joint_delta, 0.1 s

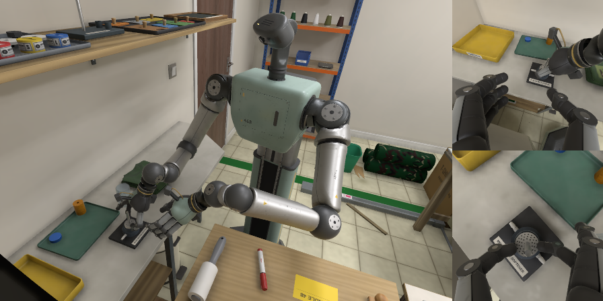R joints 15 21 -26 107 34 -95 104, 589 -271 57, 41 -22 -88, -37 -93 6, 30, tips 0 -26 129, 23 83 142, 0 22 131, -23 90 139. L joints 47 21 -48 102 -59 -29 158, 581 -99 188, 37 -70 -61, -89 -47 1, 66, tips 0 42 145, 23 -41 146, 0 -41 146, -23 -41 146. Torso joints 774. Base. Camera 937 374 827, -70 -46 -54, -58 82 6

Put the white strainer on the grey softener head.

R500500500501500500500486t500501500i500500500m500497499r500501499 L500500500500500500500501t500500500i500500500m500500500r500500500 B500500500
